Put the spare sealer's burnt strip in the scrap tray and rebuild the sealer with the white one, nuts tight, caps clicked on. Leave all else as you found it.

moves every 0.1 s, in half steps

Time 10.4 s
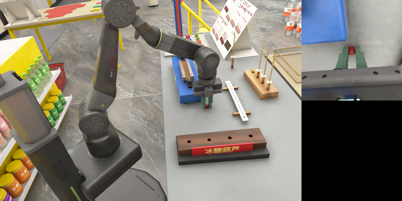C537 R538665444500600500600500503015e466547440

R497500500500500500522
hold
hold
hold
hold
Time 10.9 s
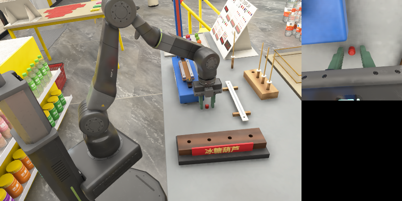C537 R538665444500600500600500503037e466548440

hold
R497490500
R497476500
R499464501500514500500
R497456503500536500500
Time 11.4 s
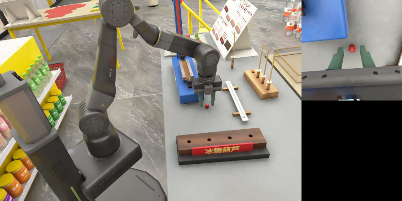C537 R537661445500600500600500499037e464546439

R495452506500562500500
R491456510500588500500
R489462515500602500500
R489464517500606500500
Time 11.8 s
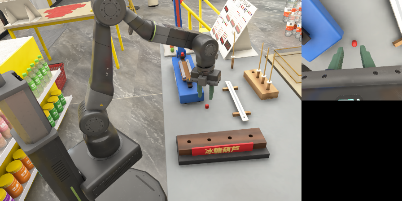C537 R536652447500600500581500442037e458544438

R487468520500606500500
R484470520500608500500
R483472522500608500500
R483472525500606500500
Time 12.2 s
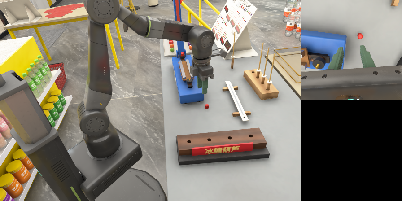C537 R533645451500600500515500401037e453542438

R483474528500606500500
R483478528500606500500
R480480528501608499500
R479480529501608499500
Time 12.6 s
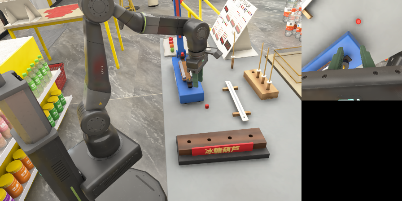C537 R530640457500600500439500421037e449541439

R480482531500606500500
R480486531500606500500
R479490532500600500500
R476494535501588499500
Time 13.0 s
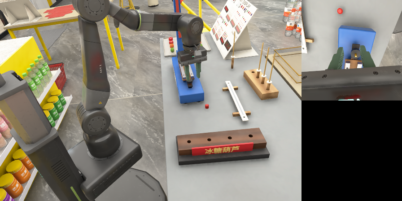C537 R526637463500600499402500478037e445540439

R480506531501564499500
R487524518501534501500
R493536507501512501500
R497536503
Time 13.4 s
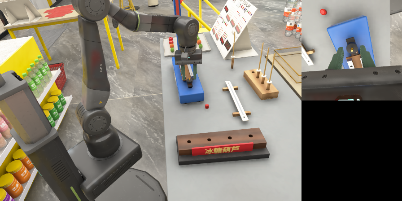C537 R523642469500600500402500518037e445540441

R497524500500500500500
hold
hold
hold
R500500500500500500463
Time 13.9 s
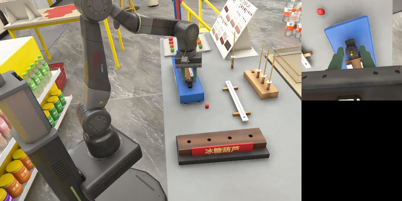C537 R523645469500600500402500518037e447540442

hold
hold
hold
R499498499
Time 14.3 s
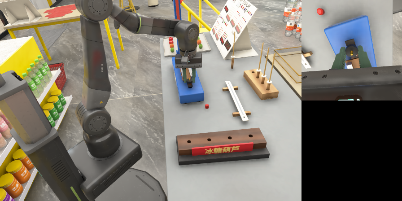C537 R523645469499600500402499518027e447541442

hold
R499498499500484500500
R499498499500454500500
R499498499501426499500
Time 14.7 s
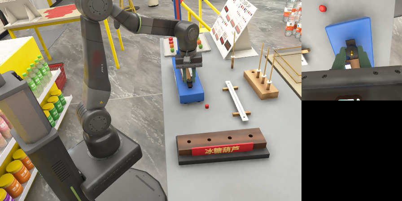C537 R523645469499600500400499503026e447541442

R499498499501408499500
R499498499500400500500
R499498499499398499500
R499498499501398499500
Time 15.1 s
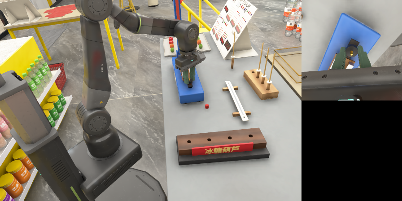C537 R523645469500600500423500436026e447541442

R500498500500396500500
R500498500500396500500
R500498500500396500500
R500498500500398500500
